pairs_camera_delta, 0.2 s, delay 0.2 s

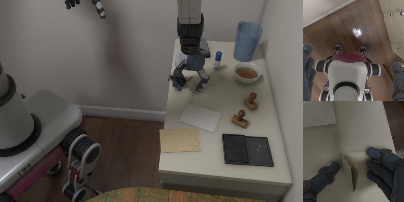R 134 -55 989, 9 71 70, -89 -26 38, 45, tips 0 -32 145, 23 30 146, 0 30 145, -23 30 146. L -234 -336 1030, 3 70 72, 81 41 -43, 126, tips 0 76 145, 23 -74 147, 0 -74 147, -23 -74 147. Camera 694, -3 -70 -72

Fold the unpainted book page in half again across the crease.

R: position x=-4 y=+2 z=+6 rotation rx=-2.4 ry=+3.0 rz=-2.9 grip=-17 thumb thumb_x=+0 thumb_y=+13 thumb_z=-2 index index_x=+0 index_y=-6 index_z=+1 middle middle_x=+0 middle_y=-6 middle_z=+0 ring ring_x=+0 ring_y=-6 ring_z=+0 | L: position x=+1 y=+0 z=+1 rotation rx=+0.0 ry=-0.1 rz=+0.1
